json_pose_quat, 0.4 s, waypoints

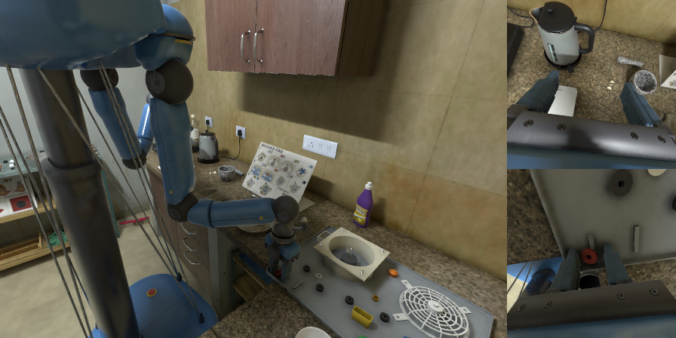R 203 -507 757, -1 0 -100, -18 -98 0, 38. L 513 339 1021, 70 -12 -71, -16 -99 0, 94. Base. Camera -283 -775 1326, 73 57 -39, 63 -78 3
{"right": {"position": [0.203, -0.507, 0.757], "rotation": [0.001, 0.996, -0.088, -0.003], "gripper": 0.038}, "left": {"position": [0.513, 0.339, 1.021], "rotation": [0.033, 0.920, -0.075, 0.382], "gripper": 0.094}, "base": [0.000, 0.000, 0.000]}

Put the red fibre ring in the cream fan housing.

{"right": {"position": [0.203, -0.507, 0.756], "gripper": 0.028}}
